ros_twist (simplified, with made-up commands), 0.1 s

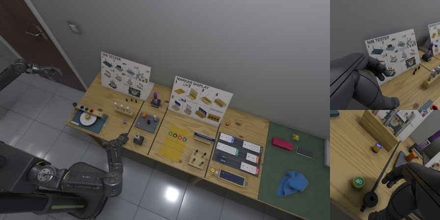R 440 -347 46, 0 0 -100, 100 -1 0, 56, tips 13 5 104, 20 73 105, 5 73 105, -8 33 56, -18 33 50. L 610 154 351, -16 -62 -77, -97 26 0, 41, tips 13 -13 105, 20 -66 106, 5 -66 105, -9 -34 55, -18 -32 50. Base. Camera 165 -775 1382, 41 16 -90, 36 -93 0

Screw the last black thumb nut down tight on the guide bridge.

right_twist: {linear: {x: -0.003, y: 0.002, z: -0.062}, angular: {x: 0.00, y: 0.00, z: 0.00}}
right_gripper: {position: 0.048}
right_thumb: {thumb_x: 0.000, thumb_y: 0.023, thumb_z: 0.000}
right_index: {index_x: 0.000, index_y: -0.021, index_z: 0.000}
right_middle: {middle_x: 0.000, middle_y: -0.024, middle_z: 0.000}
right_ring: {ring_x: 0.000, ring_y: 0.000, ring_z: 0.000}
right_little: {little_x: 0.000, little_y: 0.000, little_z: 0.000}
left_twist: {linear: {x: 0.000, y: 0.000, z: 0.000}, angular: {x: 0.00, y: 0.00, z: 0.00}}
left_gripper: {position: 0.041}
left_thumb: {thumb_x: 0.000, thumb_y: 0.000, thumb_z: 0.000}
left_index: {index_x: 0.000, index_y: 0.000, index_z: 0.000}
left_middle: {middle_x: 0.000, middle_y: 0.000, middle_z: 0.000}
left_ring: {ring_x: 0.000, ring_y: 0.000, ring_z: 0.000}
left_little: {little_x: 0.000, little_y: 0.000, little_z: 0.000}
cmd_vel: {linear: {x: 0.000, y: 0.000}, angular: {z: 0.00}}
